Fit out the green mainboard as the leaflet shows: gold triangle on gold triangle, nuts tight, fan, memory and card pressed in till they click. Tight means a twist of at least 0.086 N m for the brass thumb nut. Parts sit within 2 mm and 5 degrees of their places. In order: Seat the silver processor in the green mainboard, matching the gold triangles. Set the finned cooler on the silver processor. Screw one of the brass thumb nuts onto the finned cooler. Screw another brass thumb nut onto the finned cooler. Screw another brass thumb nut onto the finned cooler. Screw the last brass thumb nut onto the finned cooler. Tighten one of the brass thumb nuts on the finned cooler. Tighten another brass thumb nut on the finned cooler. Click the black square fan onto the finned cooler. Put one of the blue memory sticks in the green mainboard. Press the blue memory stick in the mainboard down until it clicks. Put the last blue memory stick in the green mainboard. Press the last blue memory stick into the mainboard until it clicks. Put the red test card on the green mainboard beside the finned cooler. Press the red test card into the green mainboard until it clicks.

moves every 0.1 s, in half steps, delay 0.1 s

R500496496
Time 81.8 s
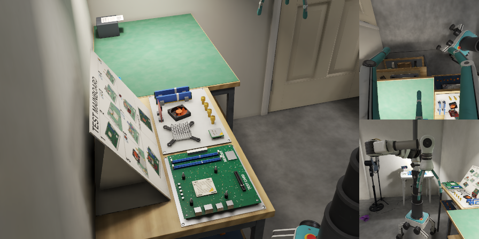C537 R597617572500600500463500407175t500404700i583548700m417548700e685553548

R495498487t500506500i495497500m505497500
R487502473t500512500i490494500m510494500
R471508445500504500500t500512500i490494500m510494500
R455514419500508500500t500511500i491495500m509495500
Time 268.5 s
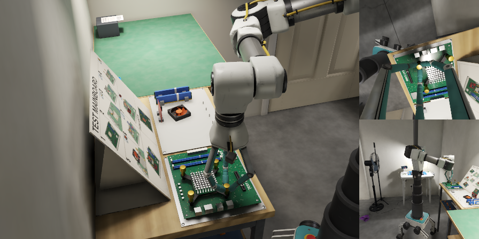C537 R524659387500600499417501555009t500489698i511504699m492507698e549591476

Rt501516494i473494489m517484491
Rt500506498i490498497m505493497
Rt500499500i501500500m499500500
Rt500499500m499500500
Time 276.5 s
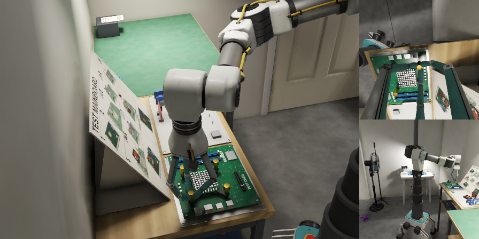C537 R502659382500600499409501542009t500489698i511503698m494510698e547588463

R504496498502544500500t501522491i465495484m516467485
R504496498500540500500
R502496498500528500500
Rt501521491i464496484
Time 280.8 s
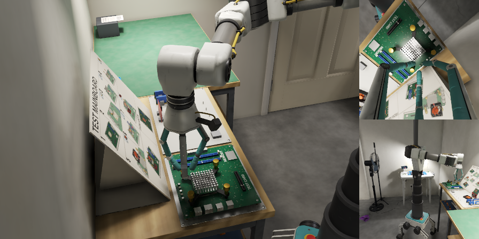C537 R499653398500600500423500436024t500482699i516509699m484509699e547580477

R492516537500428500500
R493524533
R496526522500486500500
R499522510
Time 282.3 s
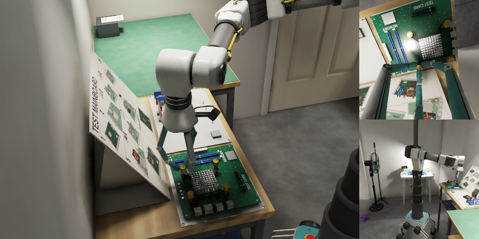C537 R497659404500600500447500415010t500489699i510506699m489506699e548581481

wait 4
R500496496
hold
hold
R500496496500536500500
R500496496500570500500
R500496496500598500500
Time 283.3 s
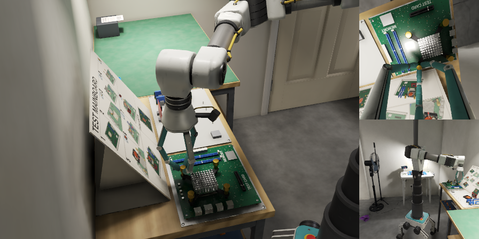C537 R497659404500600500434500425009t500489698i510504698m491507698e548582481

R500496496500602500500e502512496
R503496494500584500500i469488486m524481487
R503494494500562500500i467490485m521479487
R501496494500542500500i467492486m520476487
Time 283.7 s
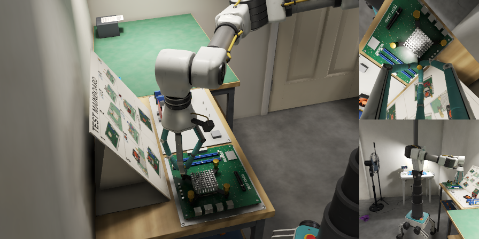C537 R497659405501600500406500466009t500490698i511500698m494510698e548584481

R501496494500534500500i467494486m520474487
R500496496500530502500
R500496496500530502500i467495486m519473486
R500496496500530500500i467496486m519472486
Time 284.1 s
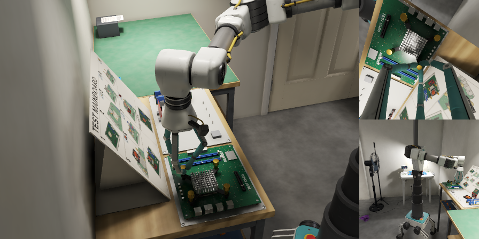C537 R497659404500600500401500484009t500490698i511500698m494510698e548585481

R500496496500532500500i466497486m518471486
R500496496500532500500
R500496496502530500500i466498486m518469486
R500496496502530500500
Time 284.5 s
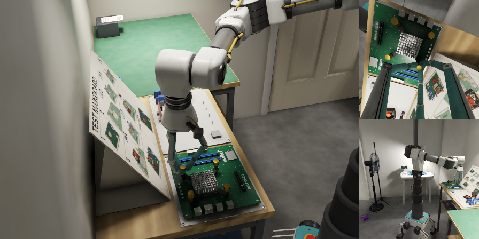C537 R497659404500600499400500499009t500490698i511501698m493509698e549586481

R500496496500530500500t501522491i465499485m518468485
R500496498500530500500
R500496498500532500500t501522491i466500486m518467485e500498502
R500496498500532500500
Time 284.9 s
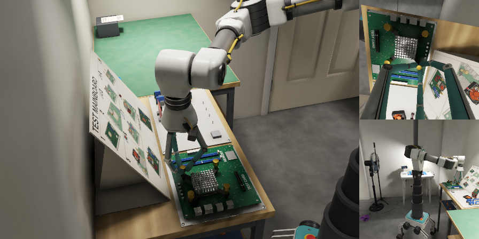C537 R497659404501600500402501518009t500490698i510502698m492509698e549587480

R502496498500532502500t501522491i466501486m518466484
R502496498500530502500
R502496498500530500500
R502496498500530500500t501522491i465502486
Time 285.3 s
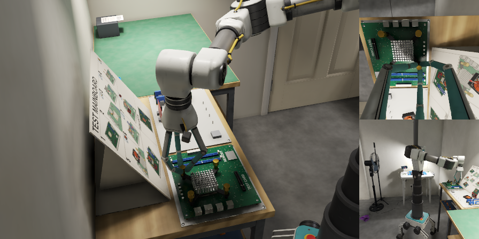C537 R497659404500600500406500533009t500490698i510502698m491509699e549587481

R502496498500530500500
R502496500500530500500
R502496500500532500500
R500496500500532500500t501520492i464502485m524472484
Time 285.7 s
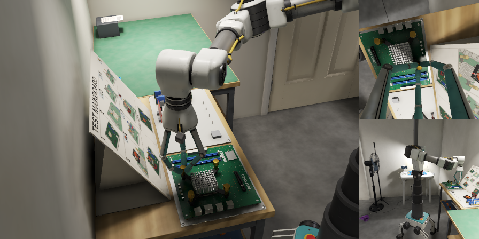C537 R498659403500600499413501548006t500494696i507506698m492488694e549588480

R497496514504532500500i477482486m521509495
R498494520502532500500t500508498i483481490m513515501
R502494520502532500500t500504500i490485494m507517504
R502496518502532500500t500501501i492490496m503518505
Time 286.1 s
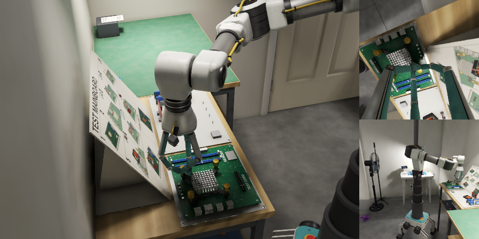C537 R497658402500600499424501565005t500500695i504506698m500480691e549590480

R502498518502530500500t500499501i495493497m501520505
R502498518502522500500t500497501i497494498m499520505
Rt500496502i498496499m499519505
Rt500496502i499497499m498520505
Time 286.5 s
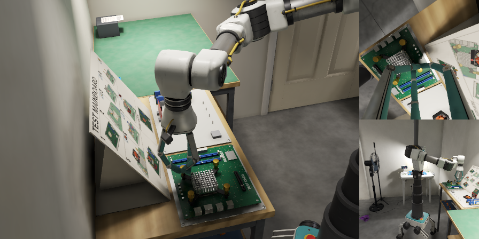C537 R497658402500600499434501575005t500499696i506506699m497483693e550591480

R504500516t500495502i500497499m497521505
Ri500497499
Ri500498500m497521506
Rt500497501i500499500m497507503
Rt500501500i499500500m501500500
Rt500499500i500501500m500501500
Ri501501500m500502500
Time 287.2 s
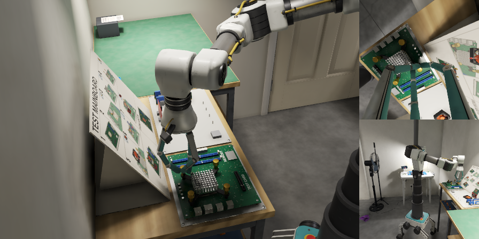C537 R497658402500600499434501575009t500496697i507506699m494481693e550591480

Rt500499499i502501499m499504500
Rt500499499i503502499m498505500
Rt500490501i508504501m491515504
Rt500487502i507502501m489516505
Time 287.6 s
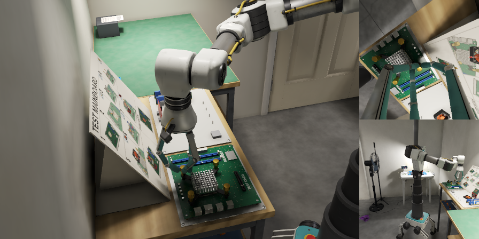C537 R497658403500600499434501575014t500493697i510508699m491482693e550591480

Rt500487502m491513504
Rt500495501m499514503
Rt500500501m502512502
Rt500502500
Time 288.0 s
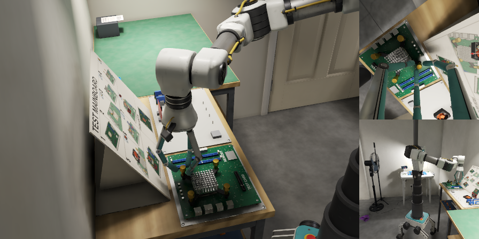C537 R497658404500600499434500575024t500480699i516509700m484504699e550591480

Rt500502500
Rt500501500m499501500
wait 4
R502500498
hold
hold
R500488498
R500476498e494482499
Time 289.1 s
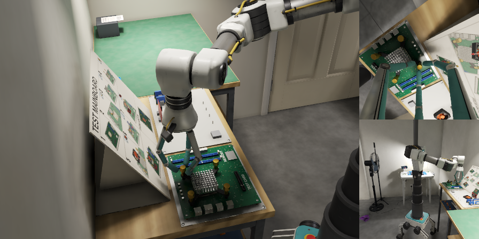C537 R498658404500600500434500575024t500482700i516509700m484509699e550591480

R500468498
R502470496
R502478496
hold
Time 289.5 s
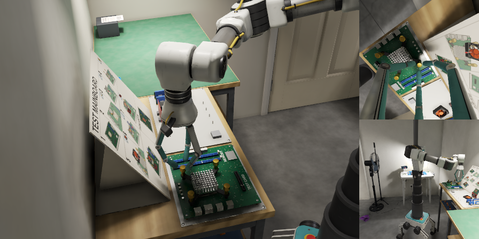C537 R497654404500600499434500575024t500482700i516509700m484509699e549588480

hold
hold
hold
R502500498500464500500
R502500498500426500500
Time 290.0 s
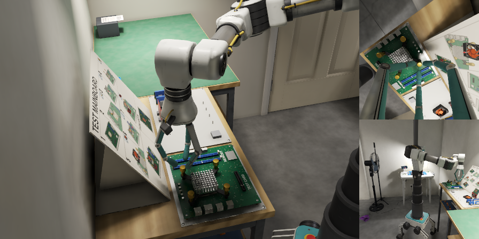C537 R497653404500600499434500575024t500482700i516509700m484509699e549588480

R500502500500396500500
R500504500500390500500
R500510498500412500500e496486500
R500518498502440500500
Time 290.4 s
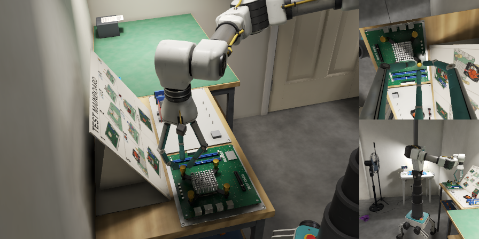C537 R497654404500600499407500536024t500482700i516509700m484509699e549586481

R500522498502470500500
R502522498500486500500
R502516498
R502510498t500503500i498498500m502499500
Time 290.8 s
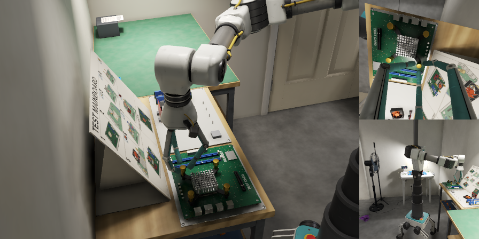C537 R497657404500600500400500510024t500482700i516509700m484509699e548585481

Rt500505500i496497500m504498500
Rt500505500i496497500
Rt500505500i496498500m504498500
Rt500501500i499500500m500501500
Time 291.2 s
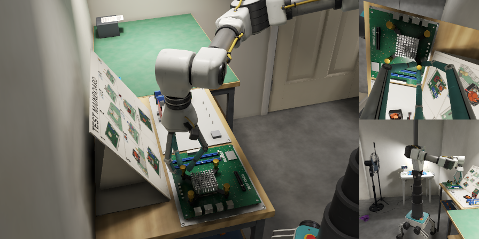C537 R497659404500600500400500509015t500486700i512507700m487507699e549586481

Rt500509497i489494496m511494496
Rt500518493i478487490m522487490
Rt500524489i470483484m530483485
hold
Ri471484485m528483486
Rt500522491
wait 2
R500496498500510500500
R500496498500520500500
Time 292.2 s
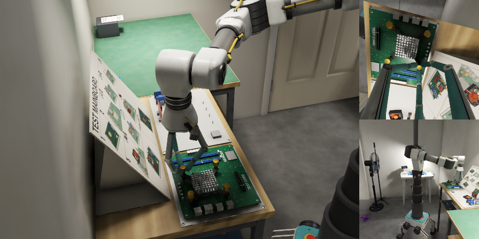C537 R497659404500600500400500509009t500490698i510505699m490506699e549587481

R500498498500528500500
R500498498500530500500m527482486
R500498498502530500500
R500496498502530500500i470486485m526480486
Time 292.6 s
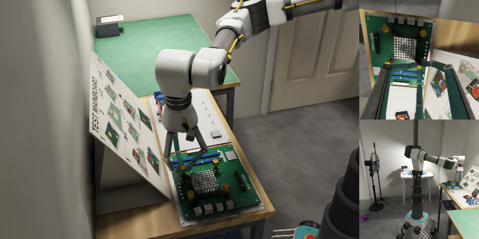C537 R497659404500600499403500524009t500490698i510504699m491507699e549588481

R500496498500530500500
R500496498500530500500i469488485m525479485
R500496498500530500500
R500496498500530500500i467490485m525478486
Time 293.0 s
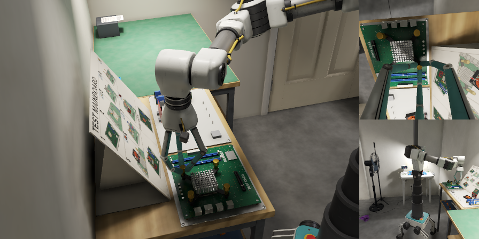C537 R497659404501600500408501540009t500490698i511503699m491507698e549589480

R500496498500530502500
R502496498500532502500i466492485m523477486e500500502
R502496498500532500500
R500496498500532500500i465494485m522475486
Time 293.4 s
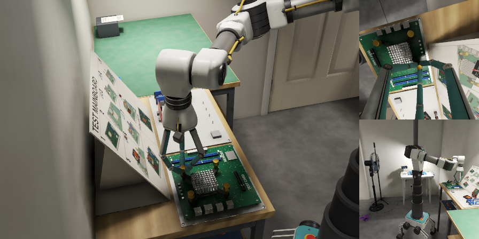C537 R498659404500600500417500556009t500490698i512501699m492508698e549590481

R500496498500530500500
R500496498500528500500i464496485m520473486
R500496498500520500500
Rt501521491i463498484m519471486
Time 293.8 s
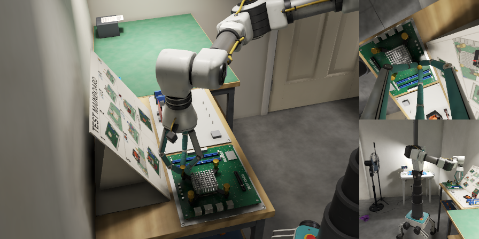C537 R498659404500600499427501569009t500490698i512501699m493509698e550590480

hold
Rt501521491i462499484m518470486
hold
R502496498502502500500t501522491i463500484m518468485
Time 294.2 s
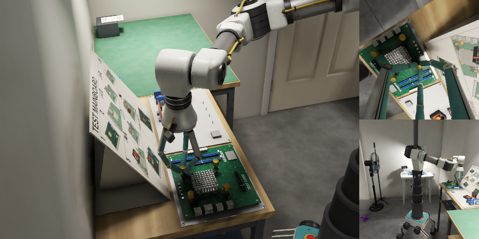C537 R497659404500600499429501571009t500489698i511502698m493509698e550591480

hold
hold
Rt501521491i465501485m519466484
Rt500511496i484497494m513487494
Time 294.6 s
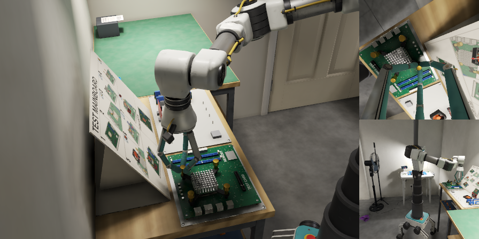C537 R497659404500600500430500571009t500490698i509502698m491509699e550590480

Rt500501500i500499500m501500500
Rt500499500i501500500m499500500
R504498502t500499500i501501500m498500500
Rt500498500m498500500
